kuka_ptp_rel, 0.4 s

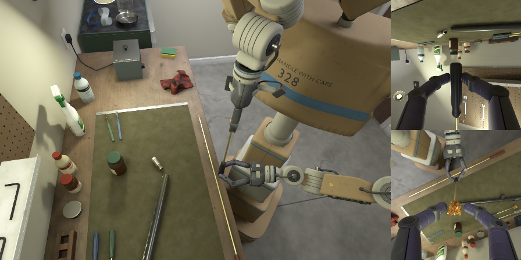R joints 141 7 -114 89 -74 50 151, 371 -119 459, 1 2 -100, 95 31 1, 26, tips 0 -23 146, 0 20 147. L joints 56 14 -120 89 31 -14 -30, 372 -106 165, 41 -88 -26, 91 42 0, 13, tips 0 16 145, 0 -14 146. Torso joints 720. Camera 744 -20 918, -51 -29 -81, -55 83 5

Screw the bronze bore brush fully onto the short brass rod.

R: PTP_REL {A1 0.85, A2 -0.48, A3 -1.79, A4 -0.05, A5 2.06, A6 1.27, A7 -11.23}
R: GRIP(29.8)
R: SET_thumb({thumb_x 0.0, thumb_y 1.1, thumb_z 0.0})
L: GRIP(0.4)
